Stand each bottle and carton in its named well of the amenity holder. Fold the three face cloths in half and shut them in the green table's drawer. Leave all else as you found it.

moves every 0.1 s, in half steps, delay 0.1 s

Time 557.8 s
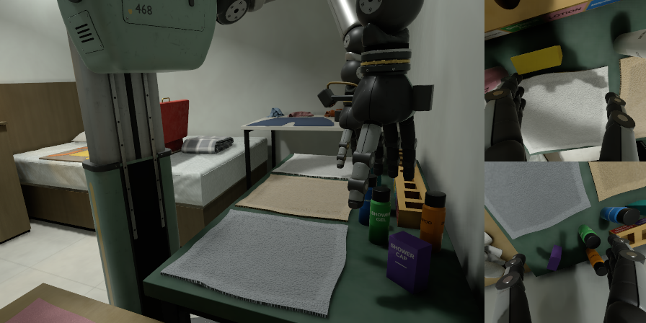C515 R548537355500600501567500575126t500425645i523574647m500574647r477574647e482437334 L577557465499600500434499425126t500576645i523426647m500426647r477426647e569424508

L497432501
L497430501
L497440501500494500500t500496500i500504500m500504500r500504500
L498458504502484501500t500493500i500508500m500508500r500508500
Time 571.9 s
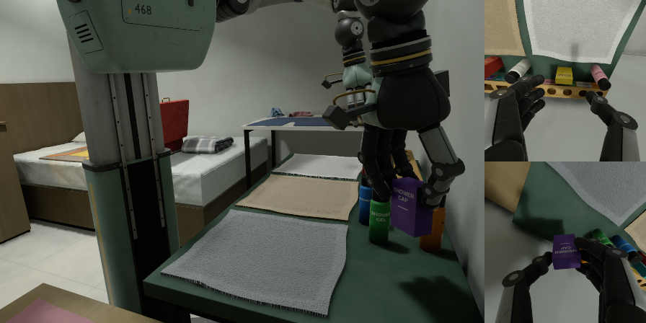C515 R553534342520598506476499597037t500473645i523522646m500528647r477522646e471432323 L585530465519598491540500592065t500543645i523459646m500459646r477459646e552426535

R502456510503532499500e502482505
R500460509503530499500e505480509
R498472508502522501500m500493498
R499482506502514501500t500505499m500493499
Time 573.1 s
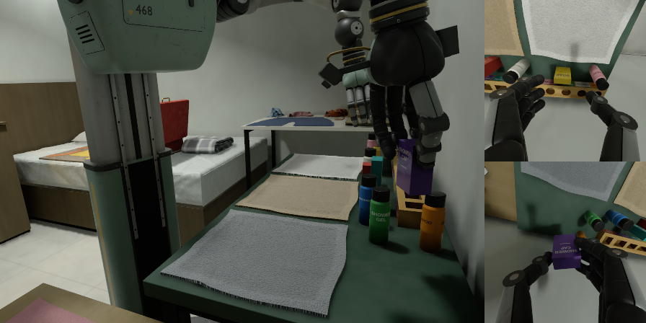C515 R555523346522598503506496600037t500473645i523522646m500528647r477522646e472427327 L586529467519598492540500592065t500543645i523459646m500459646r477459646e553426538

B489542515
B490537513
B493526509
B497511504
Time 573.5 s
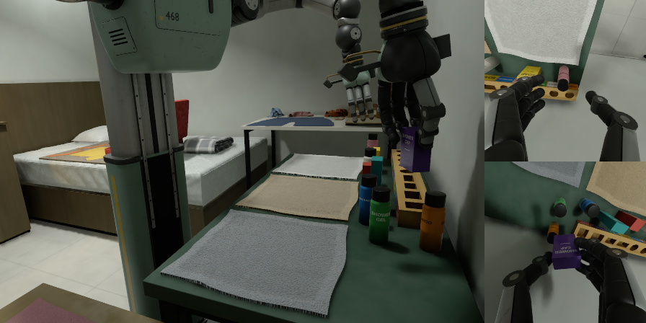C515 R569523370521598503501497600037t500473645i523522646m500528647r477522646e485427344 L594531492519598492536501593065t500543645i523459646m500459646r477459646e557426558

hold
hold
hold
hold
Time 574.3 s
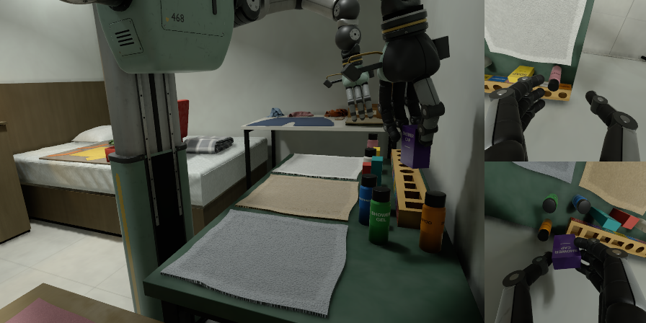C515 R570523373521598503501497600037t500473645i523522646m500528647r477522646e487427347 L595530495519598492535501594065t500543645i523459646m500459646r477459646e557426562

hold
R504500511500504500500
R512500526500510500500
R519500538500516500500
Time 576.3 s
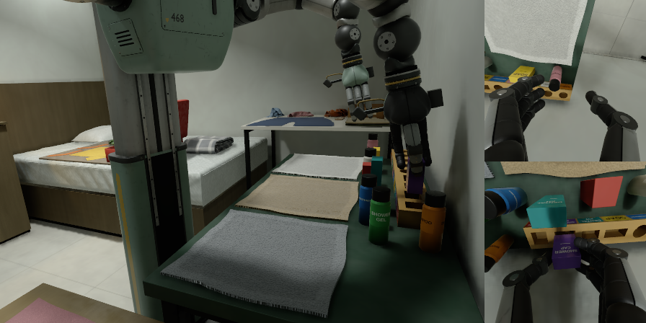C515 R583543395520598495538497592037t500473645i523522646m500528647r477522646e505444370 L594530494519598492535500594065t500543645i523459646m500459646r477459646e557426562

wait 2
L497498501
hold
R497496501
hold
R497498501
hold
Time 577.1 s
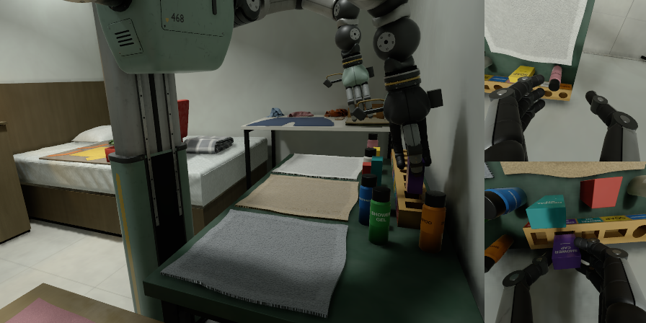C515 R583543395520598495538497592037t500473645i523522646m500528647r477522646e505444370 L594530494519598492535500594065t500543645i523459646m500459646r477459646e557426562

hold
R496500500501500498500
R497502501502502496500
R497504501
R496504498
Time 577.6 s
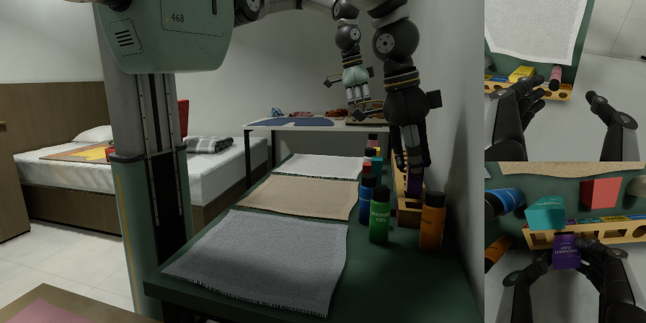C515 R583543395521598496539495592037t500473645i523522646m500528647r477522646e505444369 L594530494519598492535500594065t500543645i523459646m500459646r477459646e557426562

R496504498
R496504498
R496506500
R496508500
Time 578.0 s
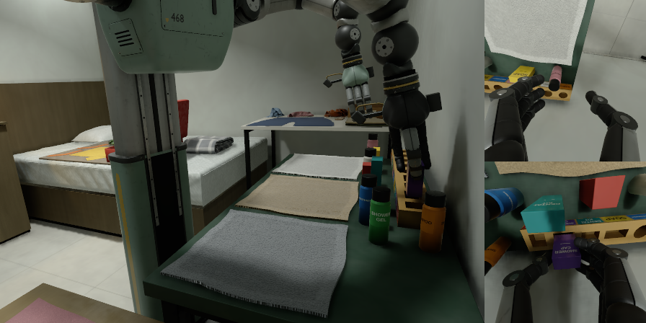C515 R583545395522598496539495592037t500473645i523522646m500528647r477522646e505445369 L594530494519598492535500594065t500543645i523459646m500459646r477459646e557426562

R497508501
R497506501
R496506500
R496506500
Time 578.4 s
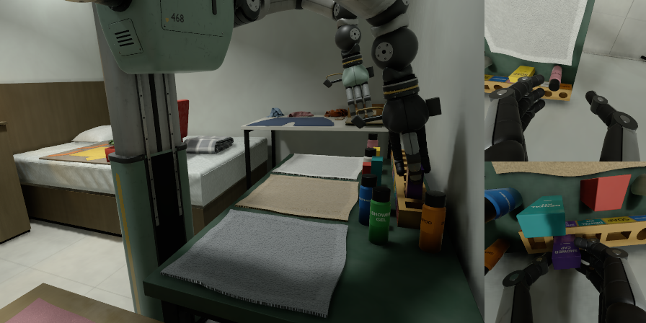C515 R583547395522598496539495592037t500473645i523522646m500528647r477522646e505447370 L594530494519598492535500594065t500543645i523459646m500459646r477459646e557426562

R497506501
R497506501
R498508499
R498508499
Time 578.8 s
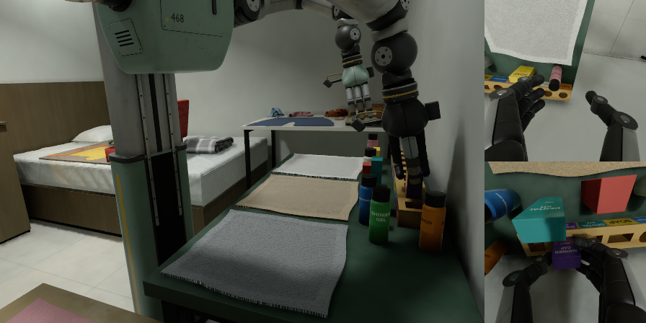C515 R583549395522598496539495592037t500473645i523522646m500528647r477522646e505448370 L594530494519598492535500594065t500543645i523459646m500459646r477459646e557426562

R496506500
R496506500
R496506500
R496508500
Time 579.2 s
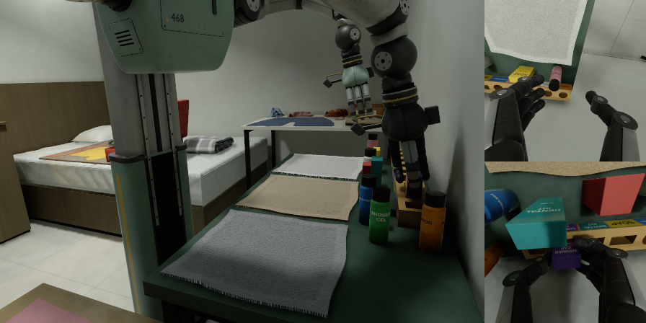C515 R583551395522598496539495592037t500473645i523522646m500528647r477522646e505449370 L594530494519598492535500594065t500543645i523459646m500459646r477459646e557426562

hold
R498500499
hold
hold
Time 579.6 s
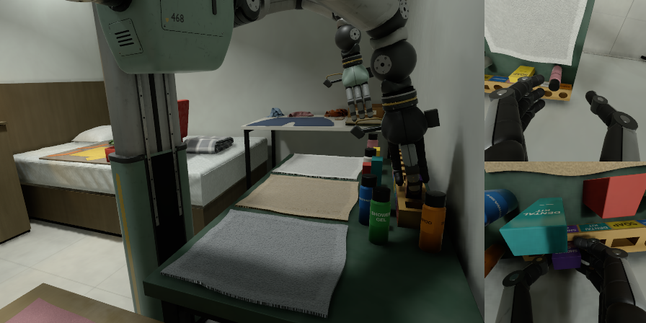C515 R583552395522598496539495592037t500473645i523522646m500528647r477522646e506450371 L594530494519598492535500594065t500543645i523459646m500459646r477459646e557426562

Rt500503499m500494498
Rt500501500m500498500
Rt500499500m500501500
Ri500501500r500501500
Rt500499500i500502500m500501500r500502500
Rt500499500m500501500
Rt500497500i500504500m500503500r500504500
Rt500492500i500508501m500506500r500508501
R496498500t500491500i500511501m500508500r500511501
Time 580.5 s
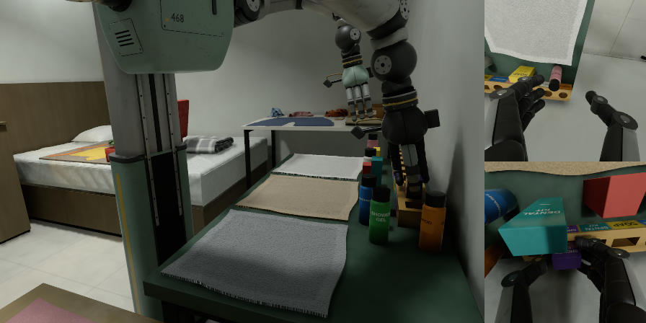C515 R583552395522598496539495592043t500471645i523525646m500532647r477525646e506450371 L594530494519598492535500594065t500543645i523459646m500459646r477459646e557426562

Rm500505500
Rm500502500
Ri500503500m500499500r500503500
hold
hold
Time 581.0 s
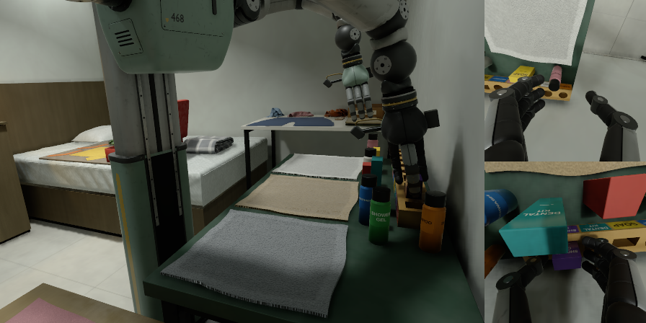C515 R583552395522598496539495592056t500463645i523535647m500537647r477535647e505450370 L594530494519598492535500594065t500543645i523459646m500459646r477459646e557426562

R498482499
R498464499
R496444500
R496430500e497456496
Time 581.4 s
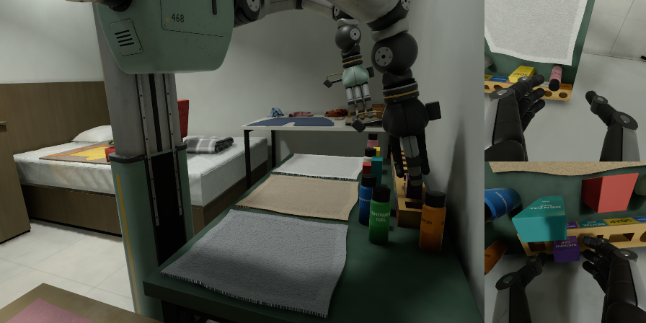C515 R583547395522598496539495592056t500463645i523536647m500536647r477536647e505448370 L594530494519598492535500594065t500543645i523459646m500459646r477459646e557426562

R496426498e498452499
R496424500t500498500i500502500m500501500r500502500e496456498
R487428496t500495500i500505500m500505500r500505500e491458491
R476432490t500491500i500509500m500508500r500509500
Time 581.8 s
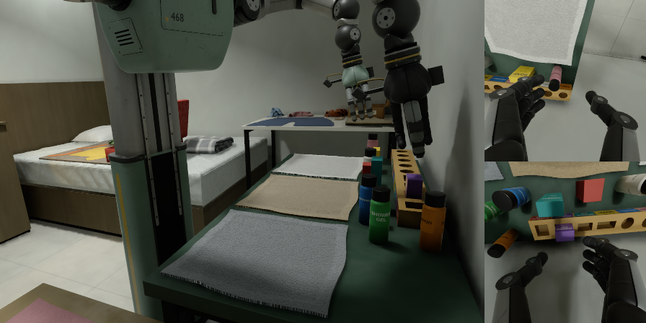C515 R583531395522597496539495592057t500462645i523536647m500537647r477536647e504438368 L594530494519598492535500594065t500543645i523459646m500459646r477459646e557426562

R459448480502500505500t500489500i500510500m500510500r500510500
R443466472504500511500
R436480466504500511500t500495500
R434488467504500511500i500502500r500502500
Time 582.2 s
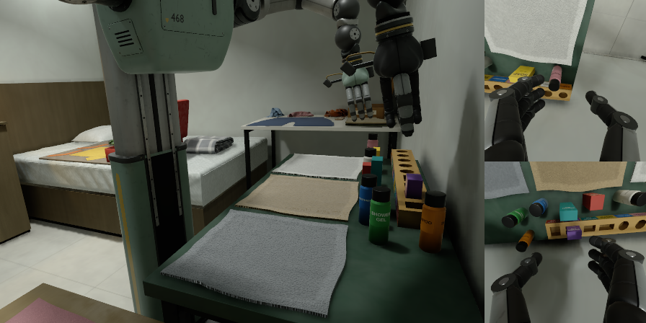C515 R573521390517598497539496592076t500452645i523546647m500546647r477546647e498430360 L594530494519598492535500594065t500543645i523459646m500459646r477459646e557426562

R432492466504500511500
R432492466502500510500e464476464
R432492466502500510500e465466472
R434492467505502509500e465476472
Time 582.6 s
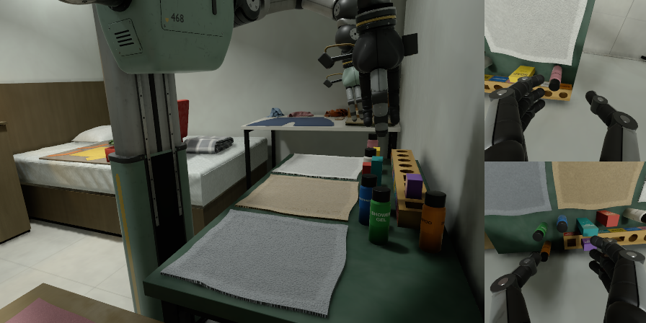C515 R559519383510599499539497592078t500451645i523547647m500547647r477547647e490427350 L594530494519598492535500594065t500543645i523459646m500459646r477459646e557426562

R432494466504502511500
R430492465504500511500
R432492466504500511500
R435492465505500509500e461480476
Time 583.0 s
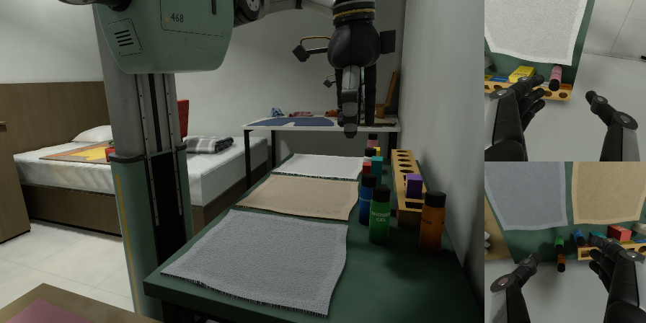C515 R544518375503600502540497592078t500451645i523547647m500547647r477547647e481423343 L594530494519598492535500594065t500543645i523459646m500459646r477459646e557426562

R434492467504500511500e460468482
R434492467502500510500e459480480
R432492466502500510500e458492477
R432492466504500511500e456496476
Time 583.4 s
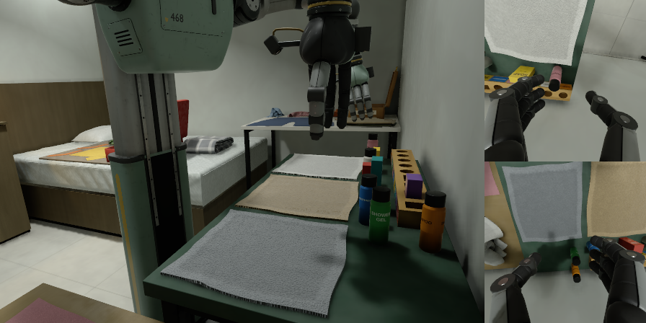C515 R530517368496600503540498592078t500451645i523547647m500547647r477547647e471418337 L594530494519598492535500594065t500543645i523459646m500459646r477459646e557426562

R432492466504500511500e455494478
R434492467505500509500e457492483
R432492466505500509500e456478489
R432494466504500511500e459476493
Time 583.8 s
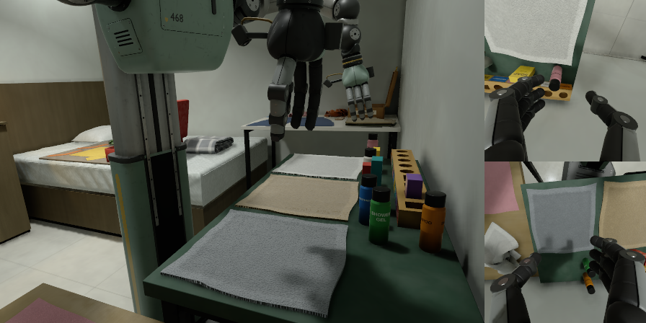C515 R515515360489599507540498592078t500451645i523547647m500547647r477547647e460417332 L594530494519598492535500594065t500543645i523459646m500459646r477459646e557426562

R434492467502500510500e460486491
R432492466502500510500e459496489
R433492465502500510500e459498489
R435494468504500511500e461498489
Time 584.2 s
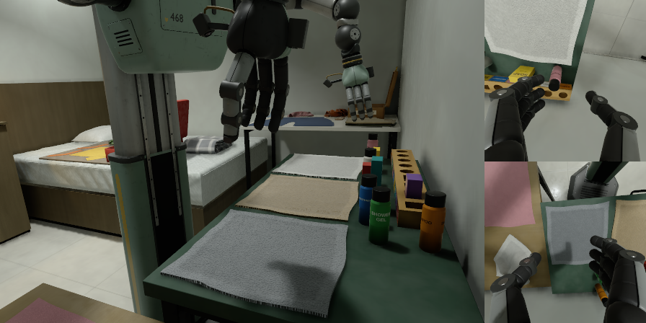C515 R501514352482598508540500592078t500451645i523547647m500547647r477547647e449413329 L594530494519598492535500594065t500543645i523459646m500459646r477459646e557426562

R448494474503500508500
R462496481502500505500
R478498491
hold
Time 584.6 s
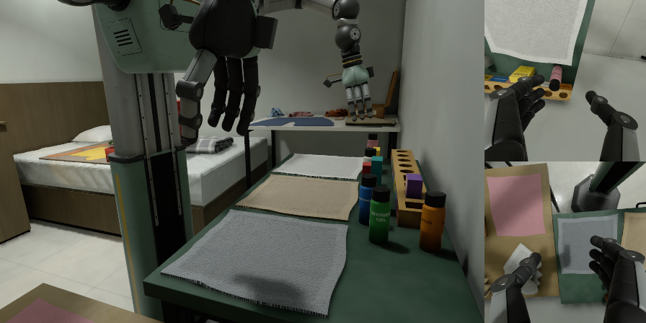C515 R491513347477597510540500591078t500451645i523547647m500547647r477547647e441413327 L594530494519598492535500594065t500543645i523459646m500459646r477459646e557426562

hold
hold
hold
L495500488t500498500i500502500m500502500r500502500
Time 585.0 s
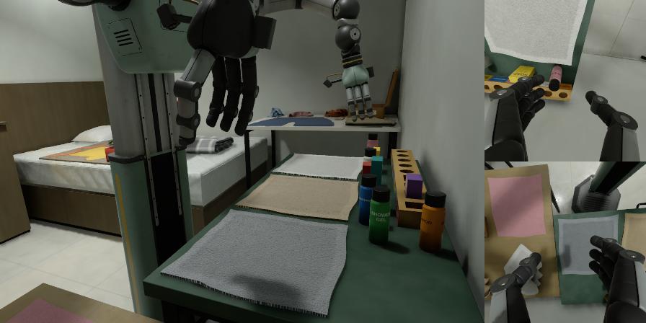C515 R491513347477597510540500592078t500451645i523547647m500547647r477547647e441413327 L594530494519598492535500594065t500543645i523459646m500459646r477459646e557426562

L496500476500502500500t500497500
L498502472t500499500i500501500m500501500r500501500e518592500
L496502476t500497500i500501500m500501500r500501500e512616504
L495502482t500499500e509608495
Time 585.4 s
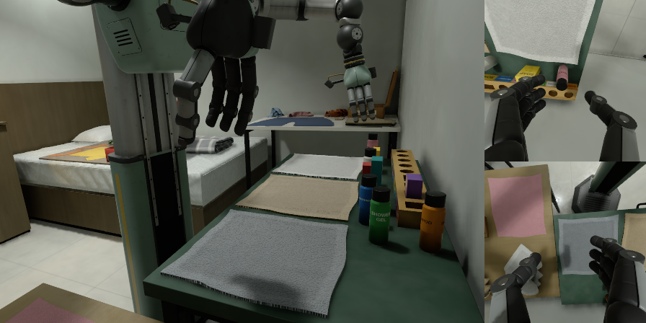C515 R491513347477597510540500592078t500451645i523547647m500547647r477547647e441413327 L594531489519598492536501593062t500541645i523460646m500460646r477460646e560437561

L495502478e514582485
L495502473500502500500e519554476
L495500473t500501500e520524477
L496502476500502500500e519506480
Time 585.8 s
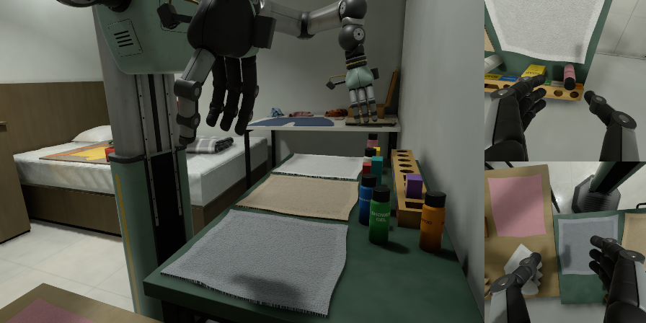C515 R491512347477597510540500592078t500451645i523547647m500547647r477547647e440413327 L594531483518598492537501593061t500540645i523461646m500461646r477461646e562453559

L498502477e519502480
L497502474e520506477
L496502462500502500500e528508465
L495504451e535508457
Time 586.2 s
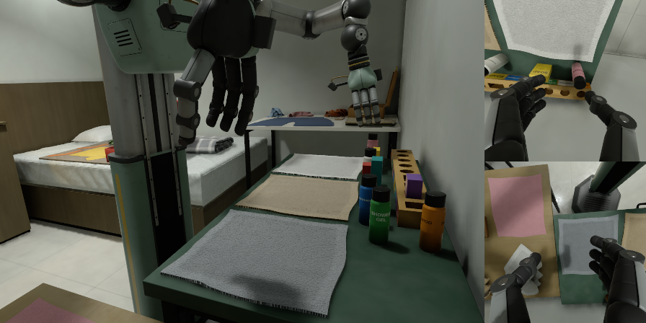C515 R491513347477597510540500592078t500451645i523547647m500547647r477547647e440413327 L593532477518598492538501593062t500541645i523461646m500461646r477461646e566454555

L496506445498502499500e535508448
L495510446500504500500e532508453
L494520453e528508456
L496532462500502500500e522508460
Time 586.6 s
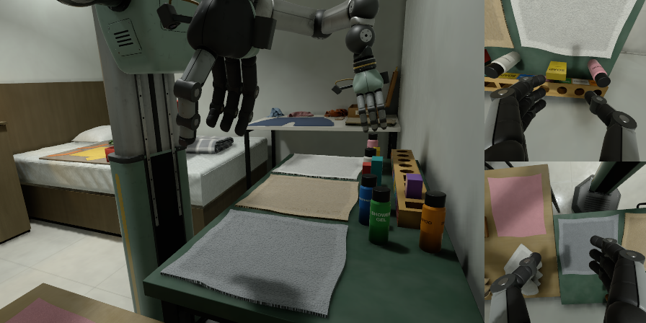C515 R491513347477597510540500592078t500451645i523547647m500547647r477547647e441413327 L593535466518598491540501591062t500541645i523461646m500461646r477461646e573455545

L496544476e514510471
L496550489498500499500e506510483
L497552496e503512490
R497498501 L497550501
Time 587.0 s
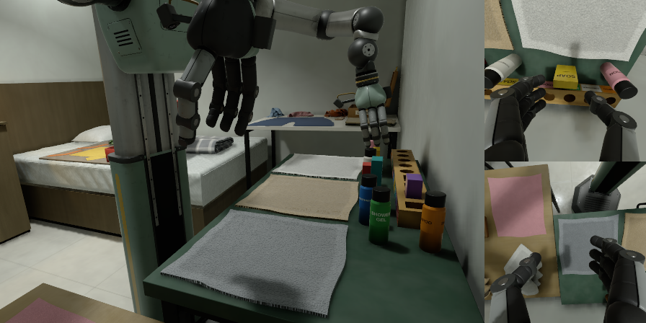C515 R491513347477597510540500592078t500451645i523547647m500547647r477547647e440413327 L593545461518598491540501591062t500541645i523461646m500461646r477461646e577457539

L497540501
L499526502
L499510502
hold
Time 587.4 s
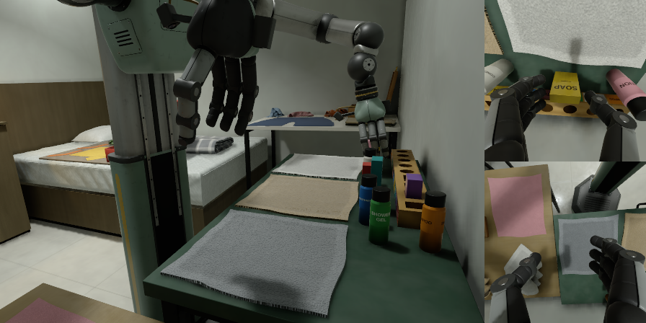C515 R491513347477597510540500592078t500451645i523547647m500547647r477547647e440413327 L593553461518598491541501591062t500541645i523461646m500461646r477461646e577460538

L497498501
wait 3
L496496500
hold
hold
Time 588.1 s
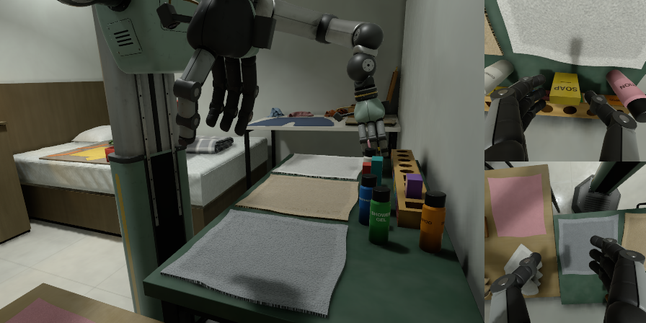C515 R491513347477597510540500592078t500451645i523547647m500547647r477547647e440413327 L593553461518598491541501591062t500541645i523461646m500461646r477461646e576460538

hold
L496498503t500498500i500502500m500502500r500502500
Lt500494500i500506500m500506500r500506500
L496498503t500491500i500509500m500509500r500509500
Lt500489500i500511500m500511500r500511500
Lt500496500i500502500m500502500r500502500
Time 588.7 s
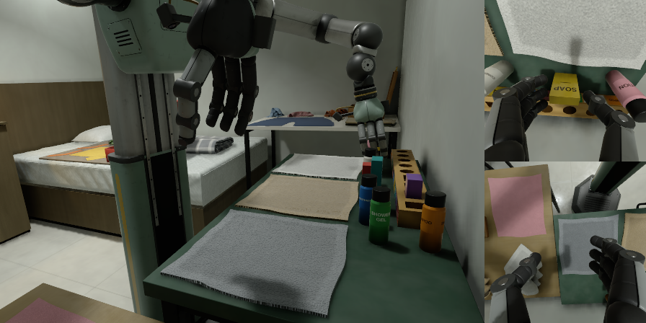C515 R491513347477597510540500592078t500451645i523547647m500547647r477547647e440413327 L593553462518598491541501591053t500537645i523465647m500465647r477465647e576460539

Li500501500m500501500r500501500
Lt500499500i500502500r500502500
Lt500497500i500502500m500502500r500502500
Lt500493499i500503500m500504500r500503500
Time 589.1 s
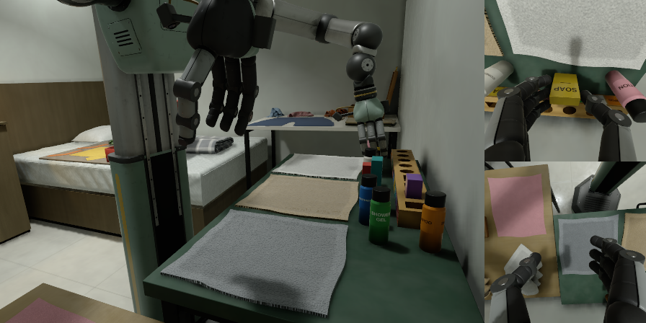C515 R491513347477597510540500592078t500451645i523547647m500547647r477547647e440413327 L593553462518598491541501591045t500532645i523470647m500469647r477470647e576460539

Lt500490498i500504499m500506499r500504499
Lt500490498i500504499m500506499r500504499
Lt500491498i500505499m500509498r500505499
hold
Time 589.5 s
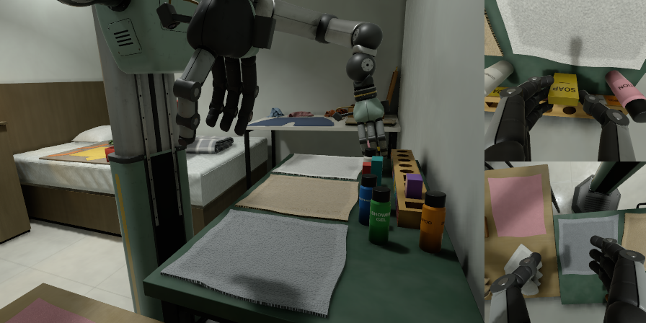C515 R491513347477597510540500592078t500451645i523547647m500547647r477547647e440413327 L593553462518598491541501591041t500528645i523474646m500468647r477474646e576460539

Lt500494499m500509499
Lt500495499i500501500m500508499r500501500
Lt500496499i500499500m500507499r500499500
Lt500497500
Lt500498500i500498501m500506499r500498501
Lt500498500
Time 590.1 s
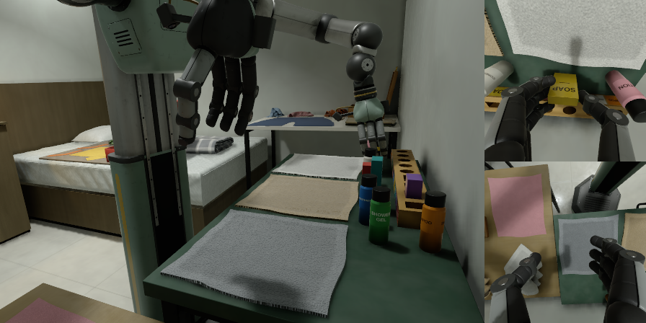C515 R491513347477597510540500592078t500451645i523547647m500547647r477547647e440413327 L593553462518598491541501591042t500528645i523476646m500468647r477476646e576460539

Lt500498499
L497496501t500497499m500507499
L497484501t500493498i500502499m500509498r500502499
L498468499t500490498i500503499m500510498r500503499
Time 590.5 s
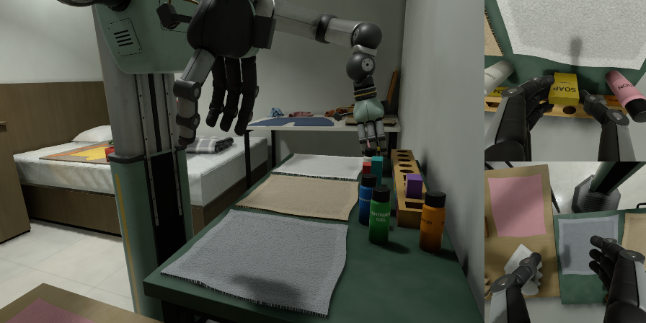C515 R491513347477597510540500592078t500451645i523547647m500547647r477547647e440413327 L592552462518598491541501591042t500529645i523475647m500469647r477475647e576460539

L498450499i500503499r500503499
L497436501m500510498
L497430501i500502500m500512498r500502500e504468500
L498432499m500512498e507460495
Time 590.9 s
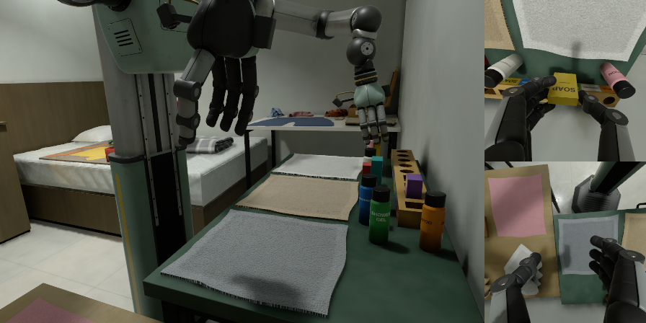C515 R491513347477597510540500592078t500451645i523547647m500547647r477547647e440413327 L592541462518598490541501591041t500527645i523477646m500468647r477477646e576457540

L499432493t500493498m500510498e510458489
L498438486t500494498i500499500r500499500e512460484
L500452464m500509498e520464465
Re504500500 L498472445499500502500t500495499e526466444
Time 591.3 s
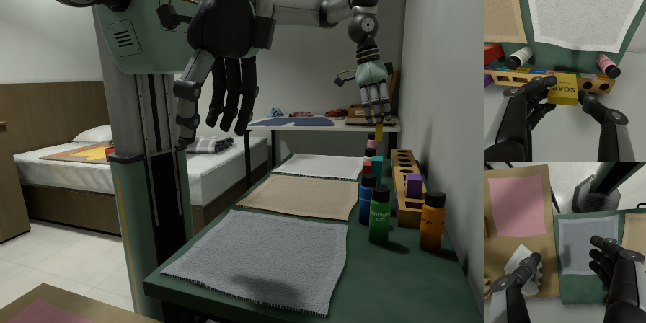C515 R491513347477597510540500592078t500451645i523547647m500547647r477547647e440413327 L593527459518598490541501591041t500527645i523478646m500468647r477478646e578448539

L499486435m500511498e526466428
L500494433e525466432
L501498431t500494498e521466426
L500498433498500499500t500493498i500501500m500511498r500501500e516462427
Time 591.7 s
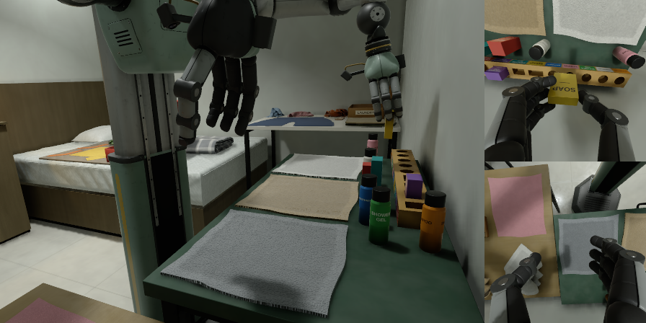C515 R491513347477597510540500592078t500451645i523547647m500547647r477547647e440413327 L593525445517598490541502591041t500528645i523477646m500468647r477477646e583440525

L499498435e511466432
L500496433e509480431
L501500436497500501500e506492429
L501504436e505502436
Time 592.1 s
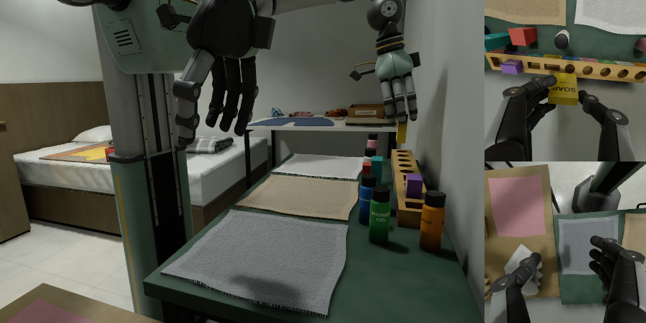C515 R491513347477597510540500592078t500451645i523547647m500547647r477547647e440413327 L594525430518598489541502591041t500527645i523478646m500468647r477478646e586433510

L502522447e504512446
L499540462
L498554481
L498560495
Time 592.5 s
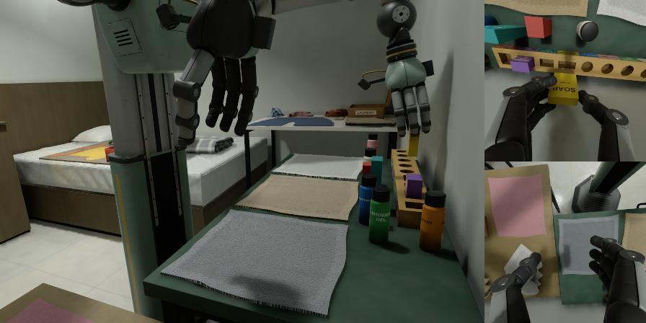C515 R491513347477597510540500592078t500451645i523547647m500547647r477547647e440413327 L594531419517598489541503591041t500527645i523478646m500468647r477478646e587435497

L499550502
L498536504
L498518504
hold
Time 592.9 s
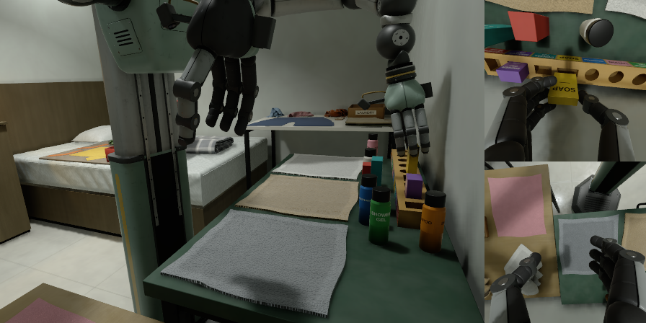C515 R491513347477597510540500592078t500451645i523547647m500547647r477547647e440413327 L594542419517598489541503591041t500527645i523478646m500468647r477478646e587441495

hold
Lt500494499i500499500r500499500
hold
hold
hold
